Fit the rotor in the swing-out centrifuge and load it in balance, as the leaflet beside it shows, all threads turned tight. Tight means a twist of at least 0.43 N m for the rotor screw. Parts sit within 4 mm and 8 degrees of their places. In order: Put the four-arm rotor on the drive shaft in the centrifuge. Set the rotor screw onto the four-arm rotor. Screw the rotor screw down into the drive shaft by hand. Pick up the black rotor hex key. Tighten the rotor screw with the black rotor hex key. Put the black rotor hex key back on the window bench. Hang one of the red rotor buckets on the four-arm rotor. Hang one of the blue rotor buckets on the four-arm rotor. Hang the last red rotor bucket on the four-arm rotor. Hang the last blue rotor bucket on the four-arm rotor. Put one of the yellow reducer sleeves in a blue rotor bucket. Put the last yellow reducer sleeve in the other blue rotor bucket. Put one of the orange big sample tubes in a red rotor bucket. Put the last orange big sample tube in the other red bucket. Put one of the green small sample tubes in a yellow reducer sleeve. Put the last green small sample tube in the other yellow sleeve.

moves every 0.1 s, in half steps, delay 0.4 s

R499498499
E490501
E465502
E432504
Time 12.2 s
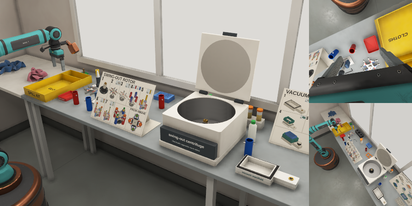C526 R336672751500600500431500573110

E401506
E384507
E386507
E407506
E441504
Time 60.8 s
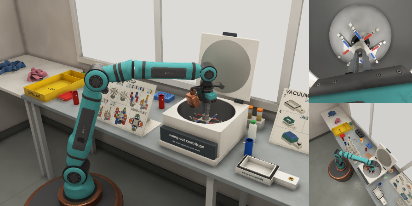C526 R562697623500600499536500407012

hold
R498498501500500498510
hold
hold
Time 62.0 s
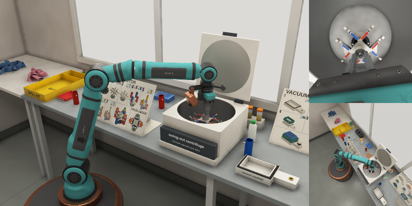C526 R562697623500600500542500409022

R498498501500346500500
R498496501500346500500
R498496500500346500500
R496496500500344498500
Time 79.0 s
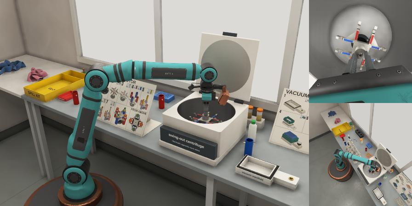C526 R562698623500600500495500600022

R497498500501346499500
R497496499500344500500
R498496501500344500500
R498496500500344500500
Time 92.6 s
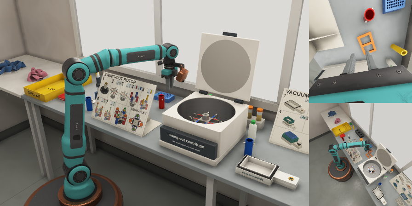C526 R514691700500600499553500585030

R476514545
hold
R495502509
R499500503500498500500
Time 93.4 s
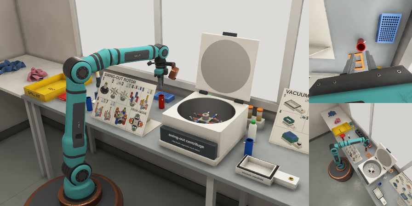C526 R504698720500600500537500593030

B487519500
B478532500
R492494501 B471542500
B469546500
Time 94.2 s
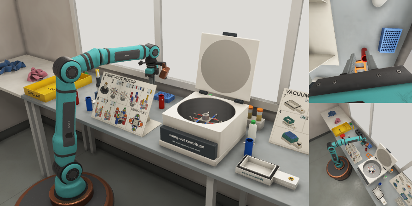C526 R487697724500600500536500593030

hold
hold
hold
hold
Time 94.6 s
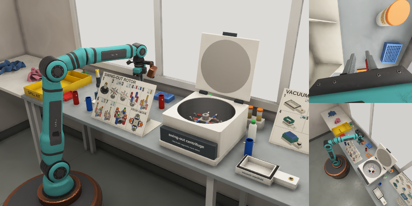C526 R470697729500600499536501593030

hold
hold
R494496502501488502488
R489492504501474504500
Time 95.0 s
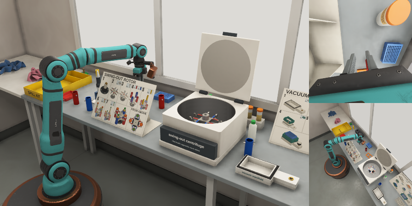C526 R471698728500600500536500593030

R479488512503456507500
R466482519501442510500
R450478532502426514500
R436474542501414516500
R424476550499406518500
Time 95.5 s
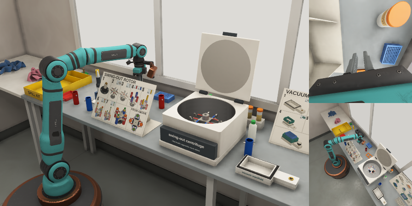C526 R470697729499600500529500596018

R418478553497402518500
R416482555493400517500
R416486555493400517500
R416492556491400515500
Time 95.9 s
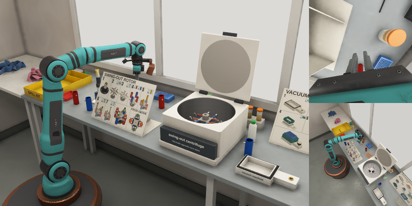C526 R464695733493600499496501600018

R418498556487400516500
R420506556484398513500
R424512556484398512500
R427518556484398508500
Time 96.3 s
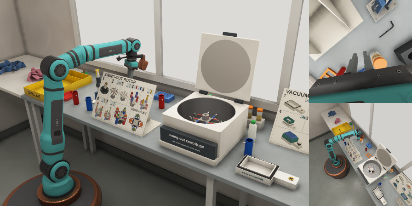C526 R450692742486598489440501580018

R431526555483400506500
R433534555482400504500
R438542555482400501500
R444548554484400497500
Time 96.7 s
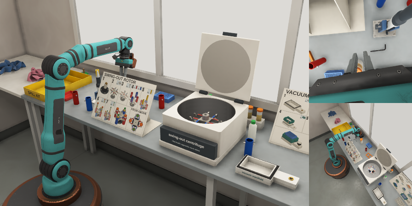C526 R438693751490596474407501537018

R449556551484400494500
R456564547485402492500
R464568542488406493500
R474568534491418495500
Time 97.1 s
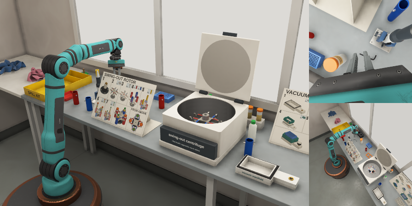C526 R429698759504593464401500490018

R482562524495432496500
R489554515499452499500
R495546507501470499500
R498532501502484499500
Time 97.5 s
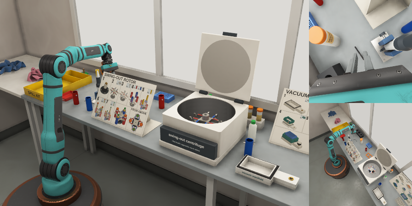C526 R422708767527590464420500441018

hold
hold
hold
hold
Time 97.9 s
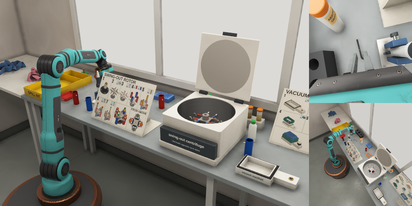C526 R420718771538588473442500418018

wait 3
R502498496
hold
hold
R502496496
hold
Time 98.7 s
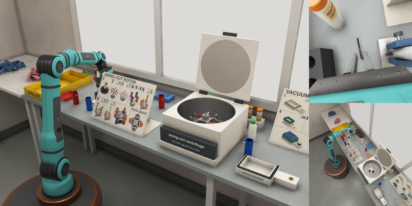C526 R420719771539588474444500417018

hold
hold
R499510498
R502524499
R504542502
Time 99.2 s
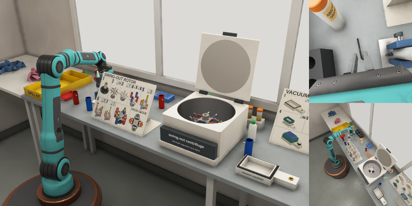C526 R420719770539588474444500417018

R507554503
R505556504
R503550501
R502538499
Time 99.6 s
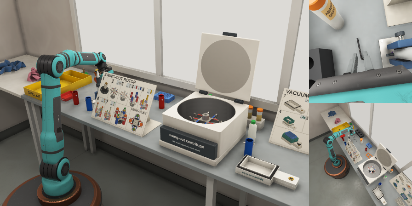C526 R420722771539588474444500417018

R501528497
R501522497
R499516498
R499510498
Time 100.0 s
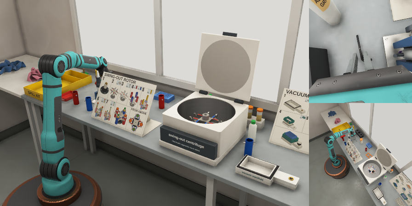C526 R421731771539588474444500417018

hold
hold
hold
hold
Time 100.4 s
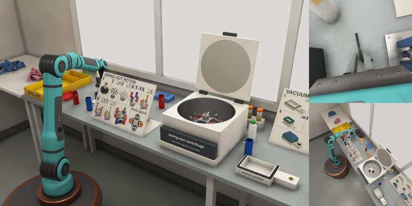C526 R421734771539588474444500417018

R501498497
R501500497
R501502497
R501504497
R501498497
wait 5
R501498497500500500482
hold
hold
hold
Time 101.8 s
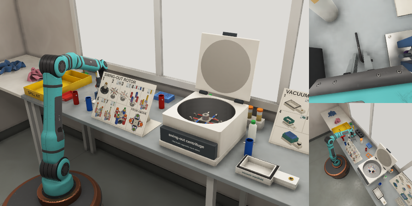C526 R421735771539588474444500417018

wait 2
R499474498
R501448497500502500500
R504412492500504500500
R513386484501508502500
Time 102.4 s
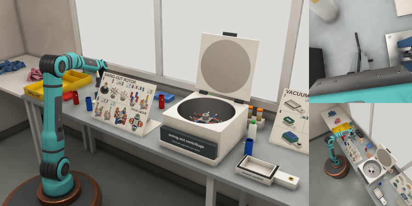C526 R421735771539588474444500417006

R529368465503514505500
R547356445507518510500
R568360423511520515500
R582370409515522516500
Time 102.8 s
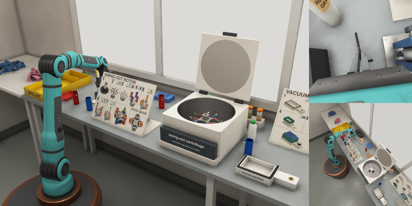C526 R422725771538588473443500418006

R594386397517522517500
R602400388519524518500
R608414381519524518500
R612424377520524517500
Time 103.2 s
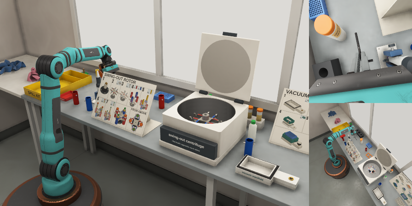C526 R431703761529592474435500424006

R615432374520524517500
R616440373522524517500
R618448372523524516500
R618452372523524516500
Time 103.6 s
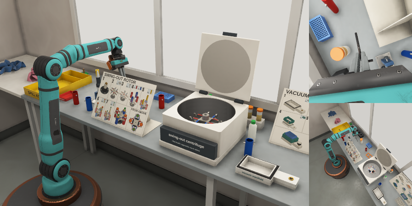C526 R447689744517597481426500433006

R620456370524524515500
R620460371524524514500
R619464369526524514500
R620466369527526514500
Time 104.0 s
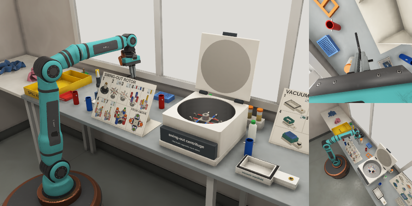C526 R465681724505600492418500443006

R621470368527526513500
R620472368529526513500
R620474368530526512500
R620474368532528511500
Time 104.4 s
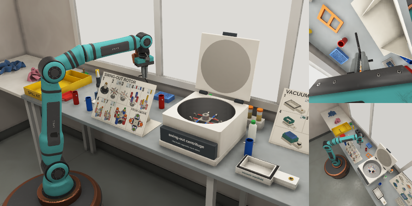C526 R482676707497600504412500453006

R621476368532528510500
R621480368535530510500
R620482368536530506500
R620482367538532505500
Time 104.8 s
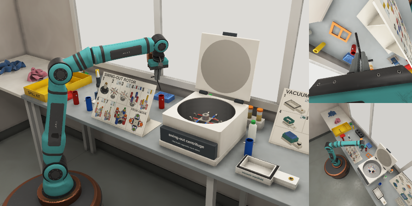C526 R503671684492597523405499468006

R620484366540532504500
R621484366542534503500
R621488366546536502500
R621490365548538500500
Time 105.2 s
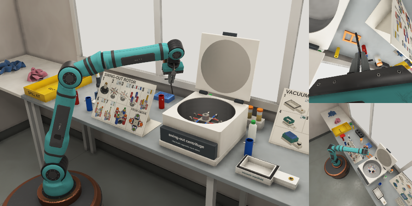C526 R523669664492590543401499484006

R616496369552542495500
R609502376554544493500
R592514395553544490500
R571524416549540489500
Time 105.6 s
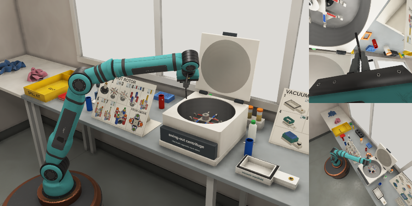C526 R542667643501577563400499502006

R547534446537532491500
R524538471525524492500
R509530489
hold
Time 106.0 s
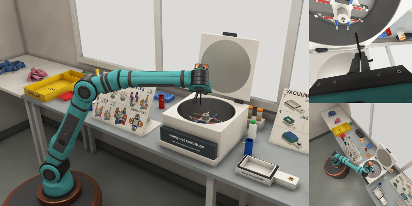C526 R556668627517559579402499522006

hold
hold
hold
R498498501
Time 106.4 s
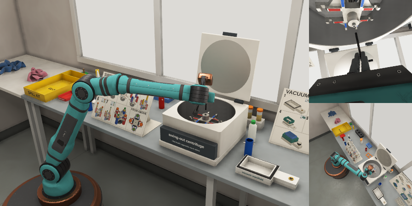C526 R561674622529547583406499533006

hold
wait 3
R494496502
R492496503
hold
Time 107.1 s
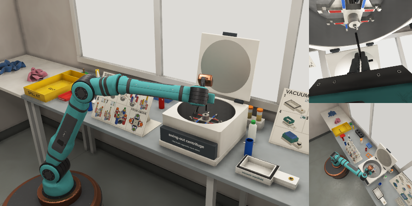C526 R561675622530547583406499534006

hold
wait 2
R498506501500502500500
R499514503500504500500
R499514503
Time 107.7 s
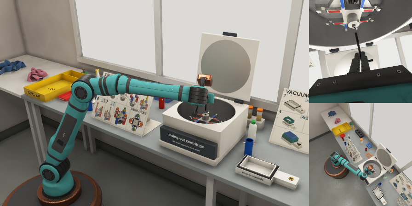C526 R561675622530547583406499534006

hold
hold
R496500500
hold
hold
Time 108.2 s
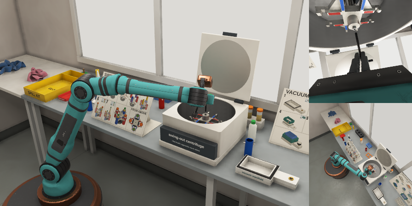C526 R561677622531547583407499535006

hold
R498496501
hold
hold
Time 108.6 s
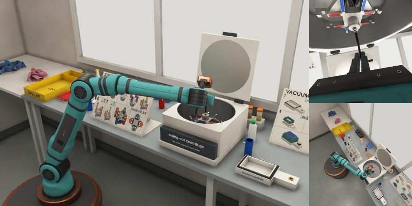C526 R561677622531547583407499536006

R498500501
R497502499499498498500
R497504499499496498500
R499504498
R498504501502496499500
R498504501
hold
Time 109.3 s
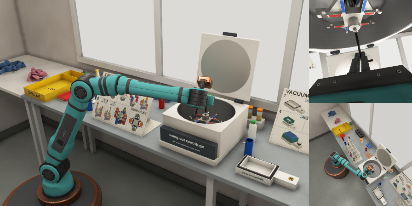C526 R561678622531547583406500535006

R497500499500500500500
hold
hold
R496498501
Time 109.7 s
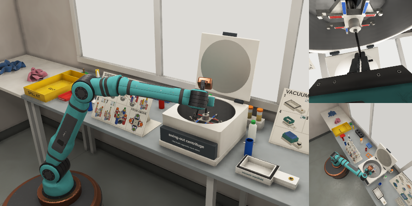C526 R561679622530546584406500533006

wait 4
R497498499
hold
R497500499
R497502499
R496502501
R496502501
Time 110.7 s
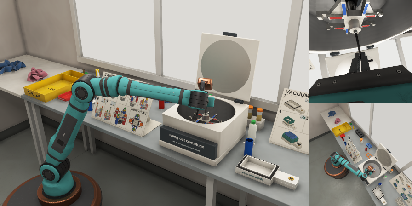C526 R561679622530546584406500534006

hold
hold
R498498501500500500516
hold
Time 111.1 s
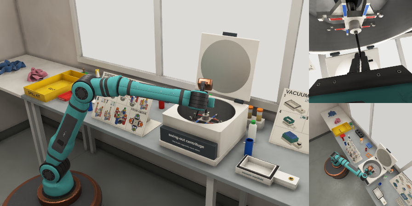C526 R561680622530546584406500534006

hold
hold
R494494496
R489486481
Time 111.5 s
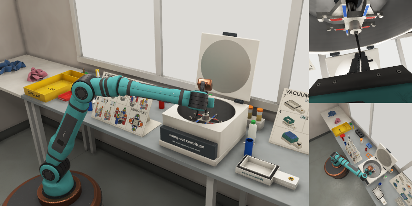C526 R561680622530546584406500534014

R483476464
R480468450494506502500
R480464445489516504500
R484462450478532510500
R489460461470548516500
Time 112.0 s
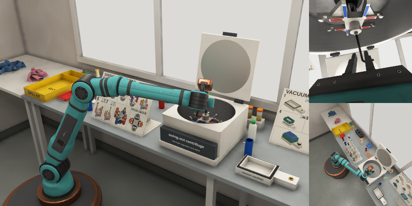C526 R561680622530546584406500534022

R495458474461564526500
R497456486454576533500
R497458499455584540500
R497462510454588546500
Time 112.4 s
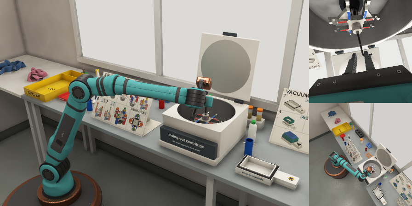C526 R559676614534551579408499540022

R496468521460590551500
R496476530466590555500
R494486539473592559500
R492496545481590560500
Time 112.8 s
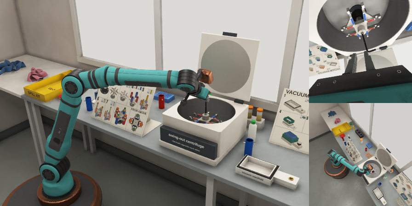C526 R558669611547575546433497574022

R490506549489586560500
R488516549495580556500
R489524539500568548500
R489532530501554540500
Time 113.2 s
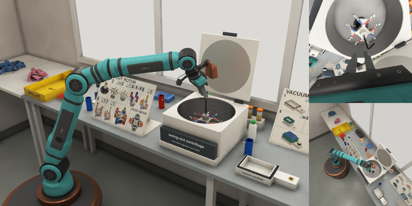C526 R558667616535593511475498597022

R490538517503534526500
R494542509
R495532503501508506500
hold
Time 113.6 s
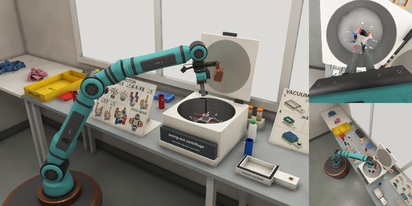C526 R557669623509600499517499599022

hold
hold
hold
hold
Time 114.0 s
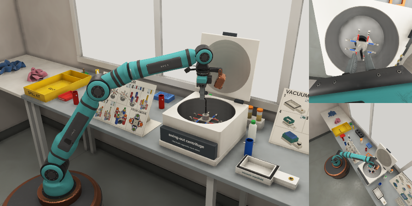C526 R556675624501600500527500596022

R496496501500500500478
hold
hold
hold
hold
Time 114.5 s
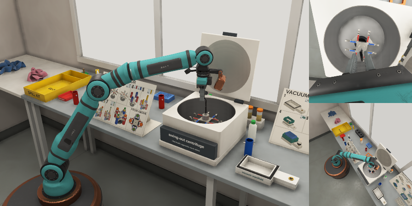C526 R556676624500600500528500596022

hold
R498496501500508500500
R499496502500516500500
R499496504500522500500
R499498504500526500500
R499498504500526500500
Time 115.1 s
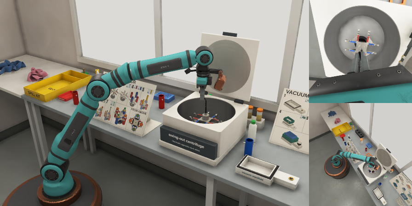C526 R556676624500600500528500596005

R498498505499528498500
R498498505499530498500
R498498505499528498500
R499498503500522500500
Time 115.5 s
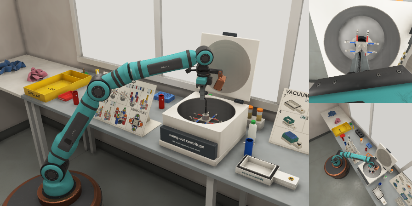C526 R557676625500600500538500592005

hold
hold
hold
hold
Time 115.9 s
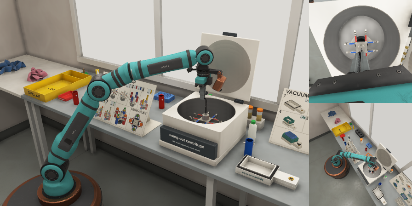C526 R557676626500600500551500586005

R496498500499498498500
R494498499499494498500
hold
R496498500500496500500
hold
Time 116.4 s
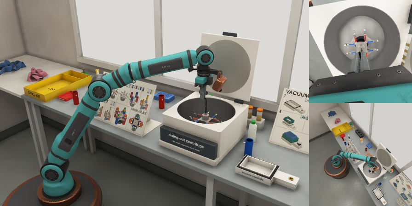C526 R557676626500600500553500585005

R496498500500500500500
hold
hold
R497498499500502500519
